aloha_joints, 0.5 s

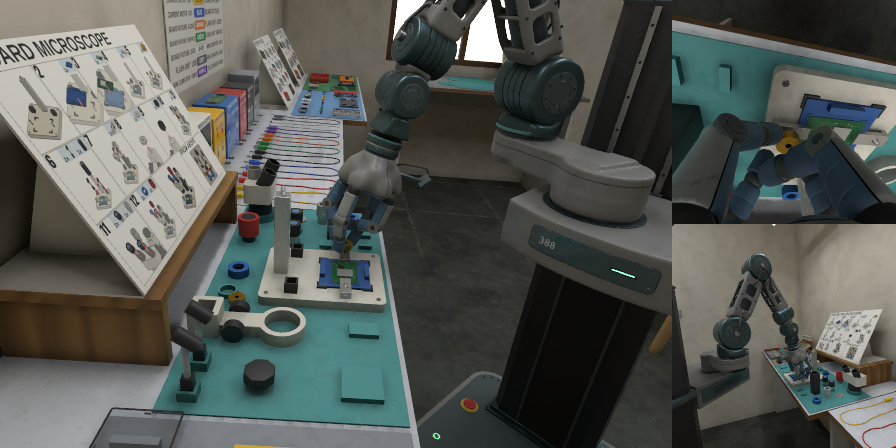R joints 105 -80 20 137 -2 7 -37, 329 -292 836, 27 -8 -96, 94 23 24, 22, tips 0 -14 157, -17 0 129, 0 26 162, -27 0 158. Torso joints 590. Base. Camera 868 204 1215, -64 -63 -43, -72 69 7
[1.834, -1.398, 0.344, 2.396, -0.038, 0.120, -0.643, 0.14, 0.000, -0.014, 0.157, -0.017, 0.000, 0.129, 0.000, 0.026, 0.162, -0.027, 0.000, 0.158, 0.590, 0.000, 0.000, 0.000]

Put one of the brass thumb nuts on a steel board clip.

[1.834, -1.395, 0.350, 2.397, -0.039, 0.113, -0.646, 0.16, 0.000, -0.017, 0.157, -0.018, 0.000, 0.127, 0.000, 0.028, 0.162, -0.027, 0.000, 0.158, 0.590, 0.000, 0.000, 0.000]
